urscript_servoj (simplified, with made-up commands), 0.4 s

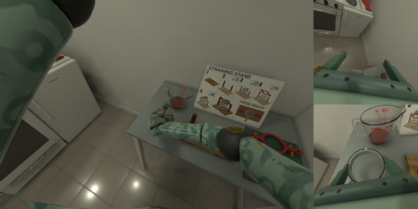R joints 61 -3 -103 55 25 -72 -57, 590 18 95, 81 -6 -58, -7 -100 1, 95. L joints 122 -23 64 138 50 125 -108, 309 456 572, 68 28 -67, 64 -67 37, 110. Torso joints 408. Base. Head 6 47. Camera 123 8 684, 68 7 -73, 10 -100 0
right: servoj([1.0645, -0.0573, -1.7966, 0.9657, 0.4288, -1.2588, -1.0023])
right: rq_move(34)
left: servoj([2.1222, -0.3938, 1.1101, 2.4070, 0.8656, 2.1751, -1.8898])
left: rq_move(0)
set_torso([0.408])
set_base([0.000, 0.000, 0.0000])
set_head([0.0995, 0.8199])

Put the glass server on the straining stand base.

right: servoj([1.1020, 0.0078, -1.7564, 1.1229, 0.4774, -1.3521, -1.0210])
right: rq_move(58)
left: servoj([2.1239, -0.3952, 1.1089, 2.4083, 0.8635, 2.1746, -1.8904])
set_base([0.000, 0.000, 0.0006])
